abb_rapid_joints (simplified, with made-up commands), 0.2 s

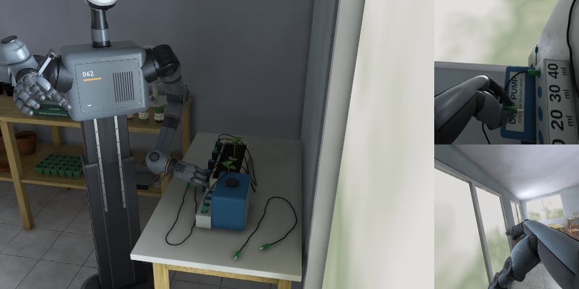R joints -52 100 76 139 -136 46 -56, 504 -206 637, 72 50 -47, 69 -58 44, 96, tips 17 -13 122, 29 106 123, 6 107 125, -18 107 121. L joints -43 30 -40 104 -86 -83 78, 224 321 132, 9 83 -55, -91 -16 -39, 0, tips 16 -35 123, 24 -57 124, 6 -45 64, -14 -42 56. Torso joints 848. Base. Camera 1576 -243 997, -82 37 -43, 41 91 1
T_ROB_R: MoveAbsJ [-51.6,99.9,76.1,138.5,-135.9,46.0,-55.9], v10, fine, tool0;
T_ROB_R: g_MoveTo 96.0;
T_ROB_R: Set_thumb [16.8,-12.7,121.9];
T_ROB_R: Set_index [29.1,106.0,123.5];
T_ROB_R: Set_middle [5.6,107.0,124.6];
T_ROB_R: Set_ring [-18.0,106.8,121.1];
T_ROB_L: MoveAbsJ [-42.7,30.2,-40.4,104.0,-85.9,-83.4,78.3], v10, fine, tool0;
T_ROB_L: g_MoveTo 0.0;
T_ROB_L: Set_thumb [15.8,-34.8,122.8];
T_ROB_L: Set_index [24.4,-57.3,124.4];
T_ROB_L: Set_middle [5.6,-44.9,63.8];
T_ROB_L: Set_ring [-13.5,-42.5,56.2];
Set_torso [847.9];
Set_base [0.0,0.0,0.0];

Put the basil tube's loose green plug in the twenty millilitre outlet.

T_ROB_R: MoveAbsJ [-51.6,99.7,76.1,138.6,-135.9,46.0,-56.0], v10, fine, tool0;
T_ROB_L: MoveAbsJ [-42.3,31.6,-40.0,103.6,-82.4,-79.3,75.6], v100, fine, tool0;
T_ROB_L: Set_thumb [21.0,-52.0,116.8];
T_ROB_L: Set_index [23.4,-40.2,117.2];
T_ROB_L: Set_middle [5.6,-45.2,64.5];
T_ROB_L: Set_ring [-13.4,-42.5,57.1];
